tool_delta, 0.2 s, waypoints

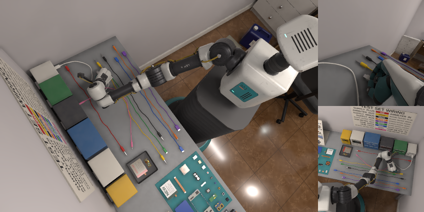R -146 1115 526, -28 90 34, 52 -15 84, 0, tips 18 37 104, 19 53 106, 7 43 72, -10 40 64, -21 39 58. Base. Camera 1118, 18 94 30, 98 -18 0

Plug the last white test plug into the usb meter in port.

R500502499497499501504t499496502i498508502m500500502r500500501l500500501 B500500500
